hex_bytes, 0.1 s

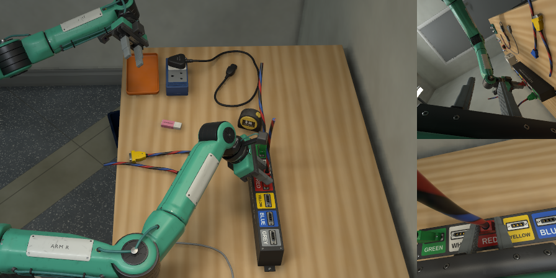R 185 1315 1038, 66 75 3, 5 0 -100, 27. L -185 1209 1369, 18 7 -98, 61 77 17, 40. Camera 1429, 2 75 66, 100 -2 0

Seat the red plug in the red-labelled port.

7EF804815800800800FFF8008007FF800800800A2C
